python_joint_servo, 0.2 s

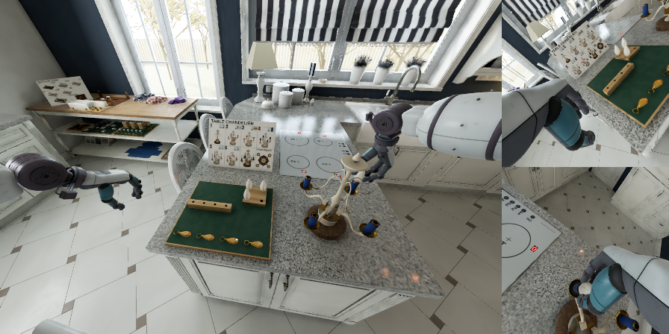R joints 115 47 -118 89 91 -79 122, 741 -316 228, -5 42 -90, 13 -90 -43, 26, tips 22 36 153, 31 81 154, 6 83 155. L joints 104 109 -106 122 84 -44 -2, 427 559 198, 0 0 -100, -97 26 0, 40, tips 22 -28 153, 30 -89 155, 6 -88 155. Torso joints 555. Base. Head 13 40. Camera 129 18 696, 75 17 -64, 22 -98 0
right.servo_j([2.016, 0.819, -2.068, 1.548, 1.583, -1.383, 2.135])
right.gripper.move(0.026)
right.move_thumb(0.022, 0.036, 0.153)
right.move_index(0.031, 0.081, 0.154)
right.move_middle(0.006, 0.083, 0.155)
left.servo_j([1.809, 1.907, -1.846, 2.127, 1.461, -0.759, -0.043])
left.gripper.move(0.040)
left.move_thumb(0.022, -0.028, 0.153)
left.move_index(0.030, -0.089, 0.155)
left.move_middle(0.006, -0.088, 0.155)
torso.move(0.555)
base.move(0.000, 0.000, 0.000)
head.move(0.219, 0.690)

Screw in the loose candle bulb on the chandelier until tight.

right.servo_j([2.013, 0.787, -2.081, 1.523, 1.679, -1.452, 2.628])
right.gripper.move(0.011)
right.move_thumb(0.025, 0.059, 0.146)
right.move_index(0.029, 0.066, 0.149)
right.move_middle(0.006, 0.073, 0.150)
left.servo_j([1.807, 1.904, -1.850, 2.124, 1.460, -0.758, -0.042])
torso.move(0.557)
head.move(0.217, 0.690)
